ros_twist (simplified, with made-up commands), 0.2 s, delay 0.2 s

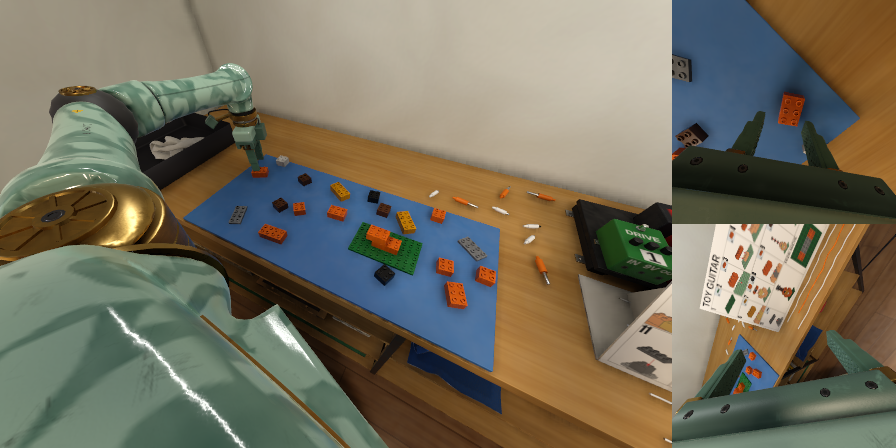R 385 -378 298, 64 19 -74, -36 -78 -51, 110. L 395 666 67, 0 0 -100, 67 75 0, 51. Base. Head 47 49. Camera 165 58 464, 44 48 -76, 74 -68 0

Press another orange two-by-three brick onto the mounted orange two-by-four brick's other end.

right_twist: {linear: {x: 0.000, y: 0.000, z: 0.000}, angular: {x: 0.00, y: 0.00, z: 0.00}}
right_gripper: {position: 0.110}
left_twist: {linear: {x: -0.001, y: 0.002, z: -0.001}, angular: {x: 0.00, y: 0.00, z: 0.00}}
left_gripper: {position: 0.051}
cmd_vel: {linear: {x: 0.000, y: 0.000}, angular: {z: 0.00}}
head: {pan: 0.00, tilt: 0.00}
